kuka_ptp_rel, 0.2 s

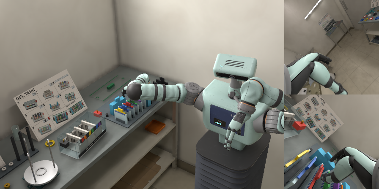R joints 100 56 117 123 -22 -71 -72, 73 -689 1006, 0 -17 -99, 4 -98 17, 28, tips 13 11 105, 13 67 105, 5 37 63. L joints 136 73 -81 96 138 -112 90, 454 187 1352, 0 0 -100, -100 0 0, 81, tips 13 10 103, 18 -89 104, 3 -90 105. Torso joints 264. Base. Camera 1420 576 2203, -64 -55 -54, -62 78 -4

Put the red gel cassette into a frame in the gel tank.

R: PTP_REL {A1 -1.27, A2 0.41, A3 2.22, A4 -0.45, A5 1.71, A6 0.30, A7 -1.08}
R: GRIP(28.0)
L: PTP_REL {A1 0.06, A2 -0.03, A3 -0.01, A4 0.03, A5 0.03, A6 -0.03, A7 0.08}
